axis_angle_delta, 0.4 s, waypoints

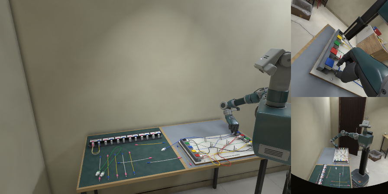R 261 -514 40, -6 9 -99, -69 71 10, 2, tips 15 35 124, 17 59 126, 7 45 62, -10 43 56, -22 42 50. Base. Camera 89 929 745, 55 -78 -29, -82 -57 -2

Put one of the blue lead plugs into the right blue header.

position: -0.3 -0.3 -0.2; rotation: -0.48 0.67 0.56 3.1; gripper: 0.0; thumb: 0.8 2.6 -1.1; index: 0.4 -2.8 -1.4; middle: 0.0 0.0 0.0; ring: 0.0 0.0 0.0; little: 0.0 0.0 0.0
base: 0.0 0.0 0.0
